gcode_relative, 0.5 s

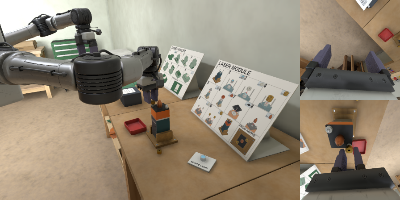R 430 -489 178, 0 0 -100, -95 32 0, 22. L 441 -80 330, 0 0 -100, 0 -100 0, 94. Base. Camera -128 -963 495, 69 60 -40, 63 -77 -6

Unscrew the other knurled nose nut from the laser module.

T1 G91 G1 X1.8 Y-1.7 Z0.2 A0.1 B0.0 C-10.1 S12.0
